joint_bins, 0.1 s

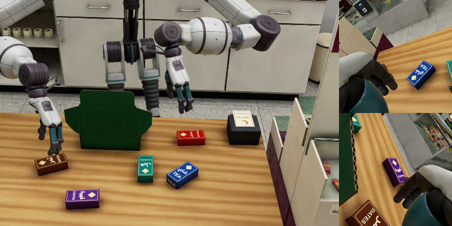R joints 24 67 -24 115 44 -53 10, 608 -422 114, 11 -22 -97, 91 41 1, 85, tips 21 5 154, 30 111 155, 6 110 155. L joints 74 38 -74 126 31 -104 86, 584 64 213, 0 4 -100, -97 -22 -1, 84, tips 21 -6 153, 30 -110 155, 6 -110 155. Torso joints 539. Base. Camera 1943 -324 1152, -79 21 -58, 24 97 2

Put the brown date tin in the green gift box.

128 125 127 126 124 128 129 182 128 128 128 128 129 128 128 127 128 128 128 128 128 128 128 128 181 128 128 128 128 128 128 128 128 128 128 128 128 128
